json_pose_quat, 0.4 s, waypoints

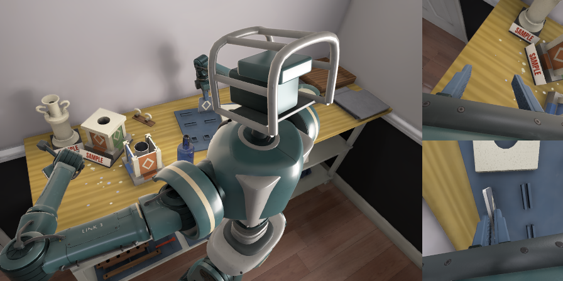R 601 -406 106, -7 -16 -98, -91 42 0, 7. L 534 354 181, 65 5 -76, 8 -100 0, 70. Base. Camera -214 457 968, 47 -54 -70, -70 -71 9
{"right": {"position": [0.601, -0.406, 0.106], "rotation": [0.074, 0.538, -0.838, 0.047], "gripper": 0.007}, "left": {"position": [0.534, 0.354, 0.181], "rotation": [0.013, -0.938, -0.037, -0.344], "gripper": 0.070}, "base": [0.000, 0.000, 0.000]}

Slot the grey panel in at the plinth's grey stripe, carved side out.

{"right": {"position": [0.599, -0.388, 0.162], "rotation": [0.068, 0.586, -0.806, 0.051], "gripper": 0.005}}
